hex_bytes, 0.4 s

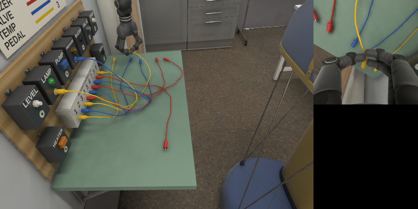R -192 529 1012, -6 99 9, -82 0 -57, 0, tips 0 -11 158, 15 6 157, -15 12 160. Base. Camera 1410, -6 67 74, 100 9 0

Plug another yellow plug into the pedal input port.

8C28F679F7A17DD447FFF800800800800800800800800800800800800
